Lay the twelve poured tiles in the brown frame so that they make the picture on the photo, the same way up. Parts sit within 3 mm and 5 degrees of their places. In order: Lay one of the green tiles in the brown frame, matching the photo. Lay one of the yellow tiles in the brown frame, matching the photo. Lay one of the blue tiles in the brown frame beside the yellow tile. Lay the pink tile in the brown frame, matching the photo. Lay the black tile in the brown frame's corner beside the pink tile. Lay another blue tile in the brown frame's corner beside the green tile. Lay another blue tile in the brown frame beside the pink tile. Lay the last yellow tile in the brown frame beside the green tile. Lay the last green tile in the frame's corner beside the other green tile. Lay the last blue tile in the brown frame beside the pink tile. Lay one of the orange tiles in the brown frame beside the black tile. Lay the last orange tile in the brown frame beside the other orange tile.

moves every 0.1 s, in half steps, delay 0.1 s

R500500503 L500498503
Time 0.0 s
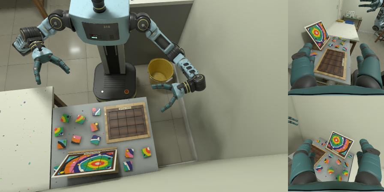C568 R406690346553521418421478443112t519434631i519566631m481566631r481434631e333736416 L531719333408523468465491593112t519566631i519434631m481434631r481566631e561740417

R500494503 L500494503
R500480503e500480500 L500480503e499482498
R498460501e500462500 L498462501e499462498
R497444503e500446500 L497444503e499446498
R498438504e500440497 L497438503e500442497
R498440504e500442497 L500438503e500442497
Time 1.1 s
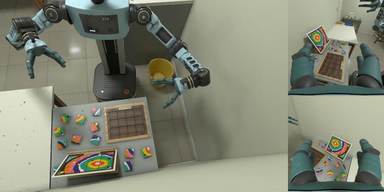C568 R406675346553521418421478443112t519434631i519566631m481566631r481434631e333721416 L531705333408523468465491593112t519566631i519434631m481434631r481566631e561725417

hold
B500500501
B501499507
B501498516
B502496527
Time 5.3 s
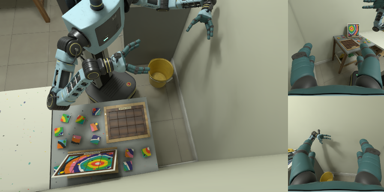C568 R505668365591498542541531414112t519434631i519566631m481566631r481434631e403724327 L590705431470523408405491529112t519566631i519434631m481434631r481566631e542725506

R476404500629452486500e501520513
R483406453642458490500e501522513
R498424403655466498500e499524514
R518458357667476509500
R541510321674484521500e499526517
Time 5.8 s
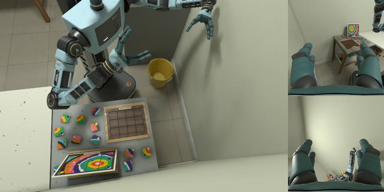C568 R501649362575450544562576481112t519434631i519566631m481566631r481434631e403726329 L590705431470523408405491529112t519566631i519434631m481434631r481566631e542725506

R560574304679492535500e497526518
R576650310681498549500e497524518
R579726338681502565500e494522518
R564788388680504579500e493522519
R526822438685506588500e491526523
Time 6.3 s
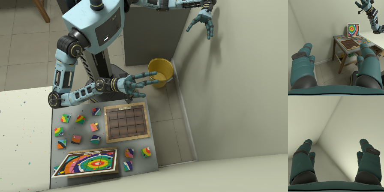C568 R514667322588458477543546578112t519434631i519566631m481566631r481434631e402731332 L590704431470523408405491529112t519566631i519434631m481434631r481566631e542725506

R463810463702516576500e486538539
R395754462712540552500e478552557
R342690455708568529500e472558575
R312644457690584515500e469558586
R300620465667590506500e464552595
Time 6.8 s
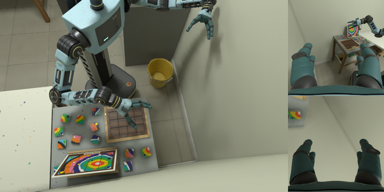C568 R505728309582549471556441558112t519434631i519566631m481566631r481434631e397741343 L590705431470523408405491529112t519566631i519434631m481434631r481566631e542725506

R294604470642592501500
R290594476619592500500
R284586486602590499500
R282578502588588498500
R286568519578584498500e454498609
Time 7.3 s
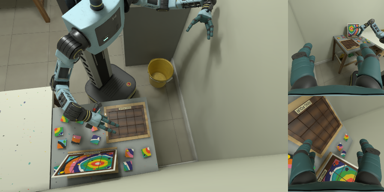C568 R462751304569571489555438444112t519434631i519566631m481566631r481434631e388750366 L590704431470523408405491529112t519566631i519434631m481434631r481566631e542725506

R294556534568578502500e455488603
R308542545561572503500e460480594
R325528552551566504500e467478584
R347516553544558504500e472478575
R369508550535550504500
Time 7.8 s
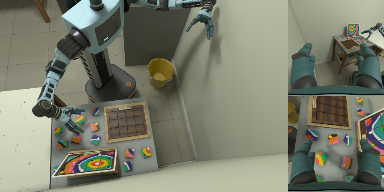C568 R416763312564576489504482402112t519434631i519566631m481566631r481434631e379748391 L590704431470523408405491529112t519566631i519434631m481434631r481566631e542725506

R393504545528542505500
R418500537520532504500
R443498526513522502500
R468498515507512502500
hold
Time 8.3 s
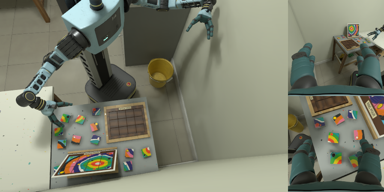C568 R397764321559579487479499402112t519434631i519566631m481566631r481434631e376745400 L590704431470523408405491529112t519566631i519434631m481434631r481566631e542725506

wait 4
R497500500
hold
hold
R494518500t500512500i500488500m500488500r500512500e491490511
R493540501e486484517
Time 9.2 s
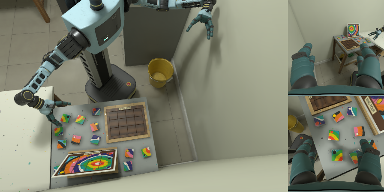C568 R396764321559580487478500402112t519434631i519566631m481566631r481434631e376744400 L590704431470523408405491529112t519566631i519434631m481434631r481566631e542725506

R490562501t500511500i500489500m500489500r500511500e493488519
R489572499t500510499i500490499m500490499r500510499
R490564498498502501500t500502500i500497500m500497500r500504500
R492548499t500514501i500479501m500478501r500522501
R494528500t500504500i500496500m500496500r500504500
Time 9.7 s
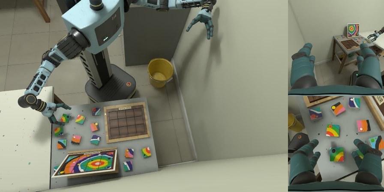C568 R394775321559580487478500403084t519450631i519550631m481550631r481450631e376743402 L590704431470523408405491529112t519566631i519434631m481434631r481566631e542725506

R496516501i500498499m500498499r500502499
Ri500504499
hold
hold
hold
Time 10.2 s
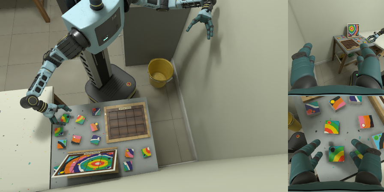C568 R393779321558580486477499403075t519455631i519545631m481546631r481455631e376744403 L590704431470523408405491529112t519566631i519434631m481434631r481566631e542725506

R499514498t500512500i500489500m500488500r500512500
R500528500
R500534500t500512500i500489500m500488500r500512500
R500528500t500505500i500490500m500494500r500505500
R499520498t500505500i500495500m500495500r500505500
R498514501t500501500i500499500m500499500r500501500
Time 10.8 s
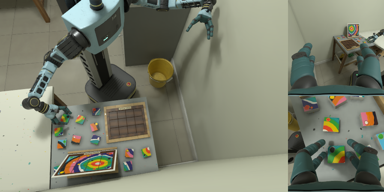C568 R394785321558580486477500403049t519468631i519532632m481533631r481467631e378745403 L590704431470523408405491529112t519566631i519434631m481434631r481566631e542725506

R498510501t500507499i500490498m500489499r500511499
Rt500514497i500479495m500479495r500522495
Rt500518495i500473492m500472492r500528492
Rt500496501i500505501m500498500r500502500
Rr500502500
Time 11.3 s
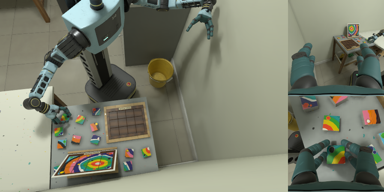C568 R394786321558580486477500403018t519481629i519515628m481530631r481469631e378745403 L590705431470523408405491529112t519566631i519434631m481434631r481566631e542725506

R497502497r500503500
R499490498
R502474499502498499500m500497500r500504500
R522454494502494499500r500505500
R546444489500490500500m500495500r500506500
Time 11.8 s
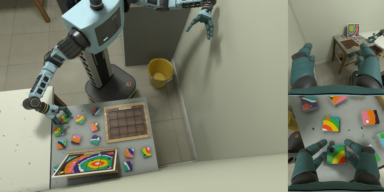C568 R394784321558580486477500403041t519471631i519528631m481532631r481468631e377744403 L590705431470523408405491529112t519566631i519434631m481434631r481566631e542725506

R583448483500486500500m500495499
R614460478500480500500m500494499
R641476476499478498500r500506499
R653488475499476498500m500493499r500507499
R662494479500476497500
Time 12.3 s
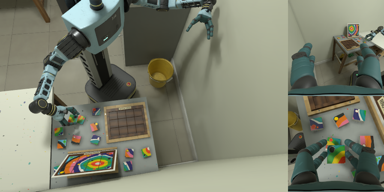C568 R415775317559580494490500401041t519471631i519528631m481531632r481469632e378747393 L590704431470523408405491529112t519566631i519434631m481434631r481566631e542725506

R664496484500478497500
R665498489499480498500m500492499r500508499
R665498494499482498500m500492498r500508498
R665498497499484498500m500491498
R664498503499486498500r500509498e573522426
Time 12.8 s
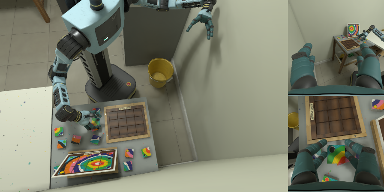C568 R447774314560580503504500400041t519471631i519528631m481531631r481469632e384751379 L590704431470524408405491529112t519566631i519434631m481434631r481566631e542725506

R664498508499488498500m500491498
R666498514499490498500m500490498
R665498518499492498500r500510498
R661498524500494497500
R646506527m500490498
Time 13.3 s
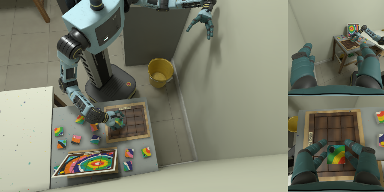C568 R483775315559581508513500401041t519471631i519528631m481531631r481469631e401755364 L590704431470524408405491529112t519566631i519434631m481434631r481566631e542725506

R626516526m500489498r500511498
R593526522499498498500
R564530516
R535524509m500488498r500512497
hold
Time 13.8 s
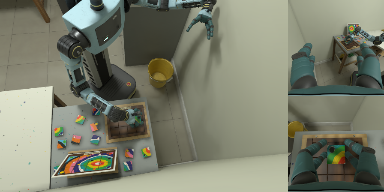C568 R508778320559580509515500401041t519471631i519528631m481531631r481469631e418755360 L590705431470523408405491529112t519566631i519434631m481434631r481566631e542725506

hold
Rm500487498r500512497
Rr500513498
Rm500486498
R498504501
R500510503500500497500m500486497r500514497
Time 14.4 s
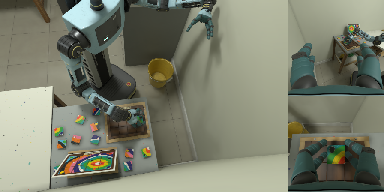C568 R511780321559580509516500401041t519471631i519528631m481531631r481469631e419756360 L590705431470523408405491529112t519566631i519434631m481434631r481566631e542725506

R500516503m500486497
R498518501
R498512501m500485497r500515497
R498506501
hold
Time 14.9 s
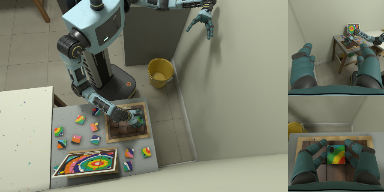C568 R511783321560579509516500401041t519471631i519528631m481530632r481469631e418756362 L590705431470523408405491529112t519566631i519434631m481434631r481566631e542725506

Rm500485496r500516497
Rm500484496
Rt500494500i500507500m500490497r500510497
Rt500483500i500517500m500503500r500498500
Rm500506500r500495500
Rm500508500r500493500
Rm500509500r500491500
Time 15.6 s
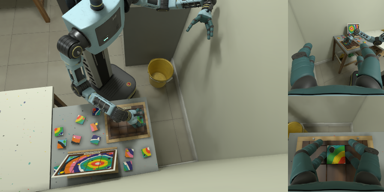C568 R511784321560579509516500401066t519458632i519540631m481533631r481467631e418756362 L590705431470523408405491529112t519566631i519434631m481434631r481566631e542725506

R499498498m500510500r500490500
Rm500508500r500492500
hold
Rr500497500
hold
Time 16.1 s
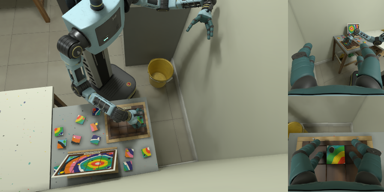C568 R511783321560579509516500401075t519454631i519545631m481545631r481455631e418756361 L590705431470523408405491529112t519566631i519434631m481434631r481566631e542725506

hold
R497494500
R497488500
R498476501
R496464501
R477456501500502500500
R452458500500506500500
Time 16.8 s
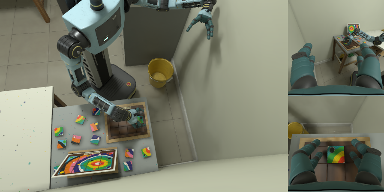C568 R511780321560579509516500401075t519454631i519545631m481545631r481455631e419756361 L590705431470523408405491529112t519566631i519434631m481434631r481566631e542725506

R419470499500510500500
R392484498500514500500
R370496497501518502500e411504553
R357500497501520502500e406498566
R350502498501522502500e408492574
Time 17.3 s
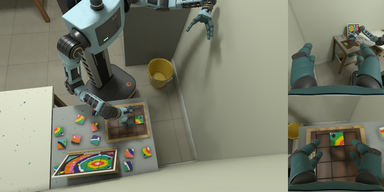C568 R494774321561579504508500400075t519454631i519545631m481545631r481455631e406756366 L590704431470523408405491529112t519566631i519434631m481434631r481566631e542725506

R347502498501522502500e412486579
R346502496501522502500
R346502496501520502500
R346502496500520503500
R347502498500522503500
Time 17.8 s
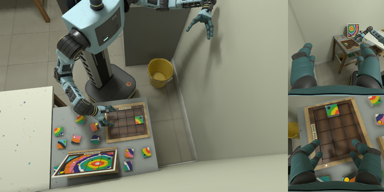C568 R459774320561579494490501400075t519454631i519545631m481545631r481455631e385752387 L590704431470523408405491529112t519566631i519434631m481434631r481566631e542725506

R347500498498522501500
R350502498500522500500
R363510498501520502500
R381520497501518502500
R408530498
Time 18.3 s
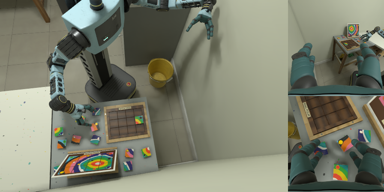C568 R428775319559579485475500403075t519454631i519545631m481545631r481455631e378746401 L590704431470523408405491529112t519566631i519434631m481434631r481566631e542725506

R435532498498508501500
R463524500498506501500
R482514500
hold
hold
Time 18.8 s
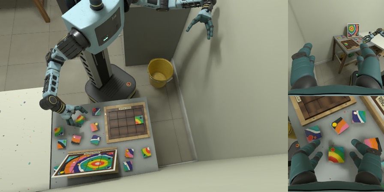C568 R417780319558580482470500405075t519454631i519545631m481545631r481455631e378745404 L590704431470523408405491529112t519566631i519434631m481434631r481566631e542725506

hold
R497512500t500505500i500494500m500494500r500505500
R496524501t500511500i500488500m500488500r500511500
R496530501t500511500r500511500
R497528500t500512500i500488500m500488500r500511500
R497522500t500504499i500494499m500494499r500506499
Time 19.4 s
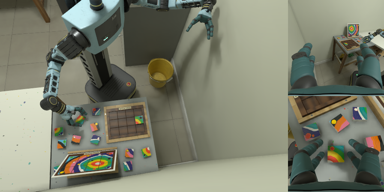C568 R417784319557580482470500405055t519464631i519535631m481535631r481464631e379745405 L590705431470523408405491529112t519566631i519434631m481434631r481566631e542725506

R497514500t500515497i500477495m500477495r500523495
R497508500t500504499i500494499m500494499r500506499
R497506500t500513497i500482495m500479495r500521495
Rt500496501i500508502m500499500r500503500
hold
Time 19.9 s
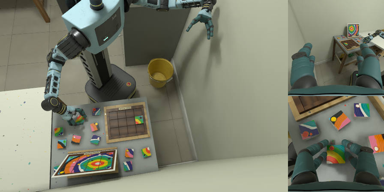C568 R417786319557580482470500405028t519476630i519520629m481530631r481469631e379745405 L590705431470523408405491529112t519566631i519434631m481434631r481566631e542725506

Rr500504501
R497502500i500506501m500497500
R497490500
R502474499501502502500m500496500r500505500
R522456494504510507500m500495500
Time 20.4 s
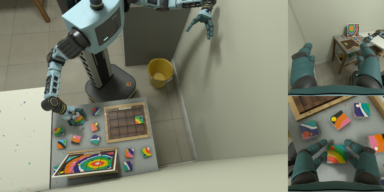C568 R417785319557580482470500405041t519472631i519528631m481532631r481469632e379745405 L590705431470523408405491529112t519566631i519434631m481434631r481566631e542725506

R547446491506518516500r500506499
R585450485512530526500m500494500e512522444
R615462477516540534500
R637478468519550534500m500493499r500507498
R646490466519556531500m500492499
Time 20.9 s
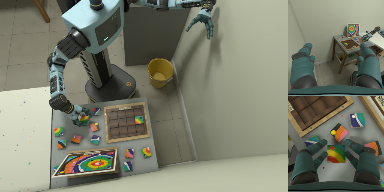C568 R429777316543588480456501410041t519472631i519529631m481532632r481469632e380748396 L590704431470523408405491529112t519566631i519434631m481434631r481566631e542725506

R647496465514560522500
R647496468509560513500
R645494469500560503500m500491498r500508498
R646494473491560492500r500508499
R646494476477560486500m500490498
